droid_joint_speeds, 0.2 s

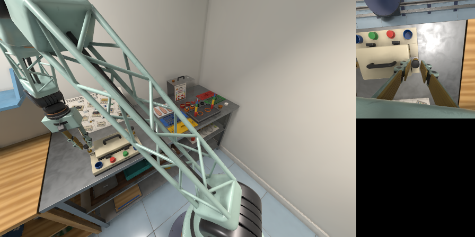R joints -27 40 97 0 43 -140, 748 369 154, 0 0 -100, 23 97 0, 36. Torso joints 154. Base. Camera 49 161 743, 63 -44 -64, -57 -82 0

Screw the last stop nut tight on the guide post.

[0.00, 0.00, 0.00, 0.00, 0.00, -1.50, 0.79, 0.000, 0.000, 0.000, 0.00]
